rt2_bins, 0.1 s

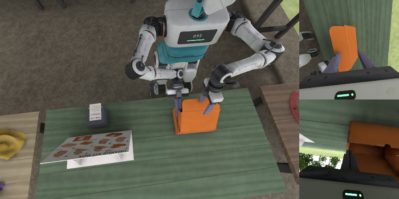R 507 -113 107, 85 -1 -53, 2 100 2, 2. L 513 1 259, 24 0 -97, 97 0 24, 68. Base. Camera 739 -333 1053, -35 5 -94, 10 99 1

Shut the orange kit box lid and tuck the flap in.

0 128 128 128 128 128 128 255 126 128 123 129 131 127 119 128 128 128
